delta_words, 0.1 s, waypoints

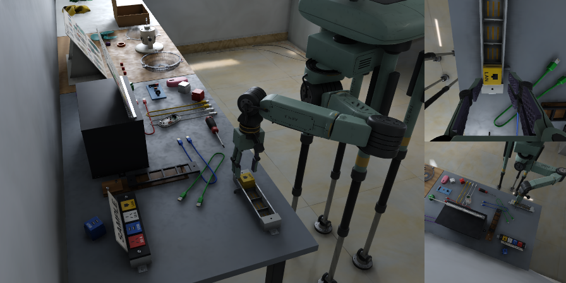R 104 792 975, -4 100 -3, -94 -5 -34, 52. Base. Camera 1632, 0 57 82, 100 0 0

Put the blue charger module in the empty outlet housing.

R left 7 up 24 near 8 tipnear 2 ccw 1 tipleft 4 close 1 B500500500
